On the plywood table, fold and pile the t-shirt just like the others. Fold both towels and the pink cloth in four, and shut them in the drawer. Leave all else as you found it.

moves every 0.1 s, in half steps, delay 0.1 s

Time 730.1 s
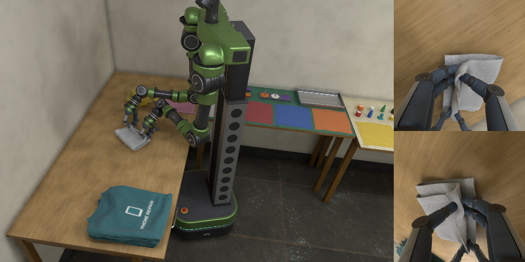C541 R407834634491595472571526566011t500486644i512514646m488514646e511784659 L434834608472595491435474429005t500511643i512488645m488489645e515784558

R509494506510498490500t500491501i500506500m500506500 L509496506510502490500t500509502i500493501m500493501
R509494506510498490500t500493500i500506500m500507500 L507494507510502490500t500508500i500492500m500492500
R509494506510498490500i500504500 L509496506508502490500t500503500i500497500m500497500
R509496506510498490500t500496500i500505500m500505500 L509496506510502490500t500506500i500494500m500494500
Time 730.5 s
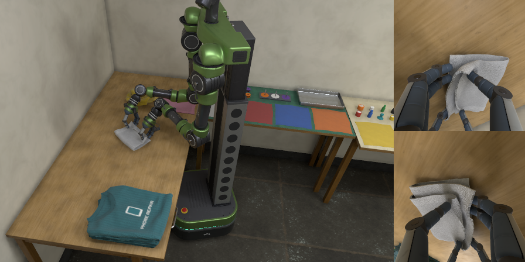C541 R408833636496597477571519568032t500474646i512523646m488524647e509784659 L435833610477597496433482428030t500524645i512478647m488478647e515784558

R507496507510498490500t500497500i500504500m500504500 L509496506511502492500t500503500m500496500
R507496507511498492500t500496500i500505500m500505500 L507496507511502492500t500505500i500494500m500494500
R507494507511498492500t500496500i500504500 L507496507511502492500m500496500
R509496506510498490500t500495500i500505500m500505500 L507494507510502490500t500506500i500494500m500494500
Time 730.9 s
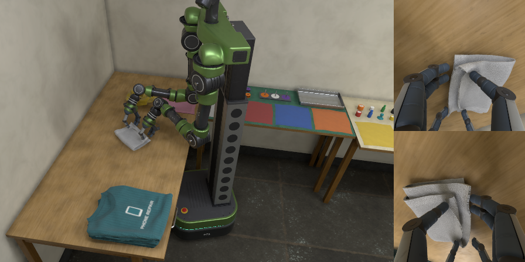C541 R410833637502598482571511569042t500470646i512529646m488529647e507784659 L437833611482598502431489428041t500529646i512472647m488472647e515784557

R509496506510498490500 L509494506510502490500t500504500i500497500m500497500
R509496506508498490500t500495500i500505500m500505500 L509496506508502490500t500505500i500495500m500495500
R507496507509498492500 L509496504509502492500
R505496505507498494500t500498500
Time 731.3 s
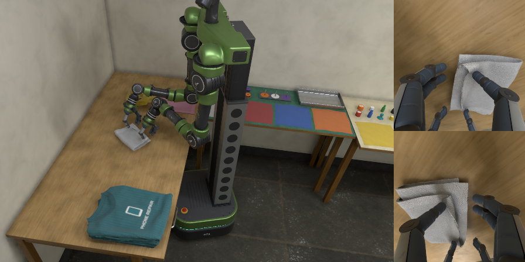C541 R411832638508599488571503570052t500465646i512534646m488534647e505784659 L438832612488599507430497429051t500535646i512467647m488467647e515784557

L504498501504500497500
L502498502502500498500t500501500m500499500
hold
hold
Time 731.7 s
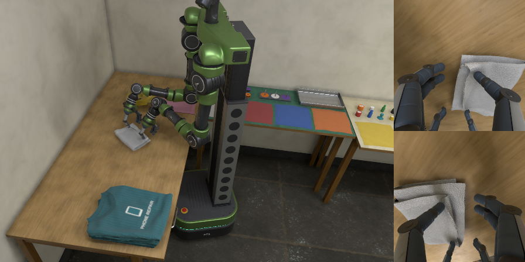C541 R411832639510599490570500571054t500464646i512535646m488535647e504784659 L438832613490599510430500429054t500536645i512465647m488465647e515784557

hold
hold
hold
R504500497
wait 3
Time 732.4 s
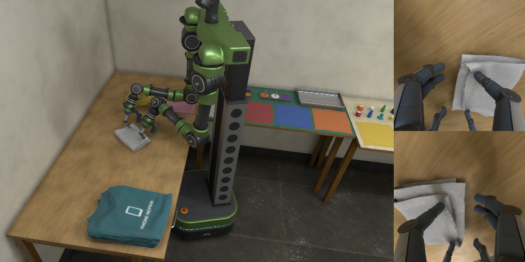C541 R412832639510599490570500571054t500464646i512535646m488535647e505784659 L438832613490599510430500429054t500536645i512465647m488465647e515784557

R497500495
R492504491 L502498500
R492506489 L502496502
R494508491 L504494501
R502510498 L504494501
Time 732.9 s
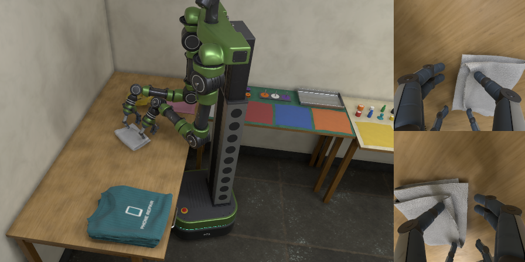C541 R410833637510599490570500571054t500464646i512535646m488535647e503784659 L438831613490599510430500429054t500536645i512465647m488465647e515784557

R507510505 L504494501
R512508510 L504494501
R515504511 L504492501
R517500513 L504490501
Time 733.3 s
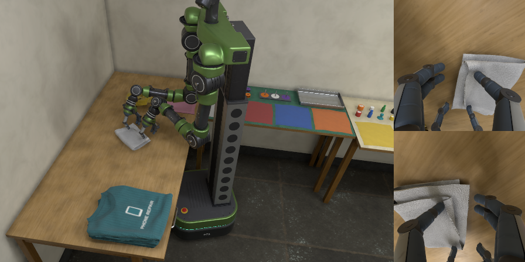C541 R411835638509599490570500571055t500463646i512535646m488535647e505784659 L439831613490599510430500429055t500536645i512465647m488465647e515784557

R517498515 L504490501
R518498517 L505490503
R518496517 L505490503
R520496516 L505490503
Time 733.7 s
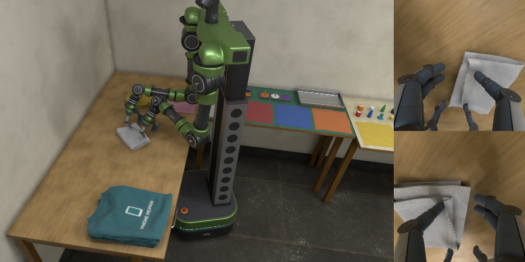C541 R414834641509599490570500571055t500463646i512535646m488535647e507784659 L439829614490599510430500429055t500536645i512465647m488465647e515784557

R520494516 L504490501
R517492515 L504492501
R515490513 L504492501
R513488512 L504492501
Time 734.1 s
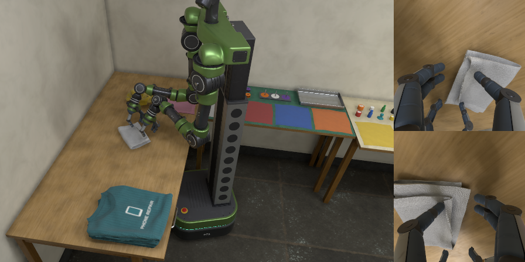C541 R416833643509599490570500571055t500463646i512535646m488535647e510784659 L440828614490599510430500429055t500536645i512465647m488465647e515784558

R512486510 L504492501
R510484508 L504492501
R507482507 L505492503
R507480505
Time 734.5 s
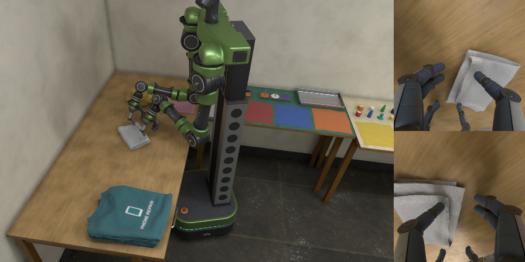C541 R418831645509599490570500571055t500463646i512535646m488535647e511784659 L440827614490599510430500429055t500536645i512465647m488465647e515784558

R507480503 L502494502
R504478501 L502494502
R502480502
R502484500
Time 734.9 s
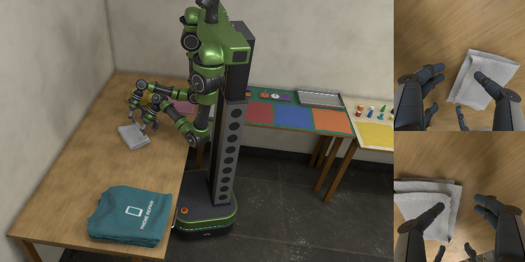C541 R419828646509599490570500571055t500463646i512535646m488535647e511784659 L440826615490599510430500429055t500536645i512465647m488465647e515784558

hold
L502498500
R502498500
hold
hold
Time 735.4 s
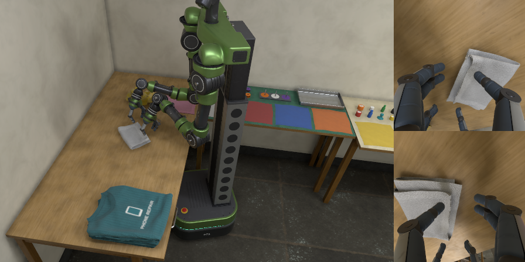C541 R419827646510599490570500571055t500463646i512535646m488535647e511784659 L440826615490599510430500429055t500536645i512465647m488465647e515784558

R499494515500504500500 L500500488506494499500
R494490530500510502500 L498500478509488496500
R489486545503514504500 L493500467515482495500
R488484549503514504500 L490498463517480494500
R488484553505514503500 L490498461519478494500
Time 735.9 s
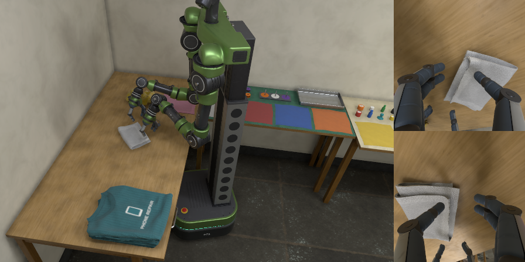C541 R417826650508599490574501567055t500463646i512535646m488535647e510784658 L440826612492599514434505425055t500536645i512465647m488465647e516784556

R489482557505516503500 L490496461519476494500
R490482559504516501500 L492496461521476494500
R490482563504518501500 L492494461521474494500
R491482565504518501500 L492494459521474494500
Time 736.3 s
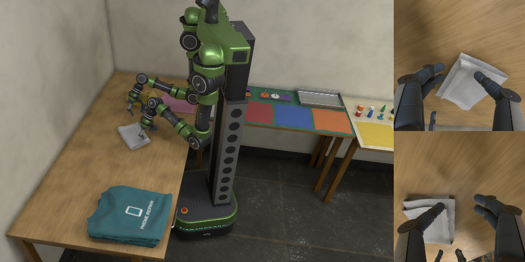C541 R415823660506599492579500561055t500463646i512535646m488535647e508784658 L438825606492597525445517418055t500536645i512465647m488465647e518784553

R493480567505518503500t500499500i500501500m500501500 L494492458521474494500t500499500m500501500
R497480566505518503500 L494490458521474494500
R499480567504518501500 L494488458524474495500
R502482569506518501500 L496488458524472495500
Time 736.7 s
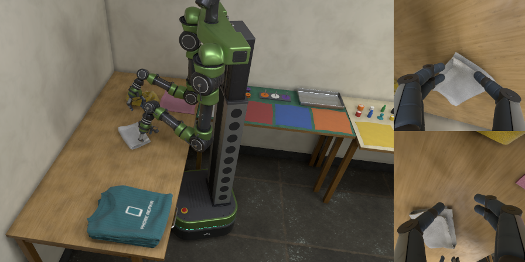C541 R414820671504600493585500552056t500463646i512536646m488536647e506784658 L436824599492593535458529414054t500536645i512465647m488465647e521784551

R504482573506520501500 L496488458524472495500
R506482572506520501500 L498486458524472495500
R509482574504520499500 L498486458524472495500i500501500
R513484573504520499500 L500486457524472495500
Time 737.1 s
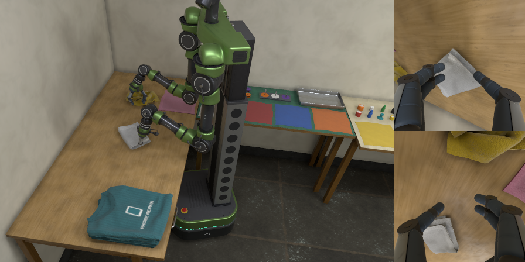C541 R414818682503600495590499543056t500463646i512536646m488536647e504784658 L435822593488588546473542413053t500536645i512465647m488466647e525784549

R515484574504520499500 L500484459524472497500
R519486574506520499500 L500484459524472497500
R521486573506520499500 L502484459524470497500
R524486571504520499500 L502482461524470497500
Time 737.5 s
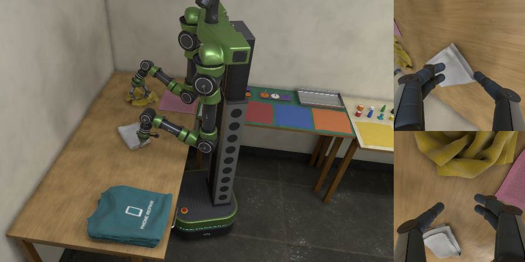C541 R416815694503600497595498532056t500463646i512536646m488536647e502784659 L435820587482581555487554417053t500536645i512466647m488466647e529784549

R526488570504520497500i500501500m500501500 L504482460524470497500t500499500
R528488570504520497500 L505480462524472497500
R530490569504520497500 L505480462524472497500
R534490567504520497500 L505480462524472497500
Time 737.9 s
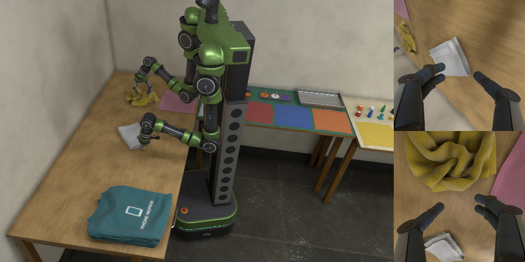C541 R420814704504600498597497523056t500463646i512536646m488536647e500784660 L435817581474575561500563423053t500535646i512466647m488466647e532784549

R535490564504520497500 L505480464524472497500
R537490562503520495500 L505478464524474499500
R539490561503520495500t500499500i500501500m500501500 L507480466522474500500m500501500
R541492559501518496500 L505480466522474500500
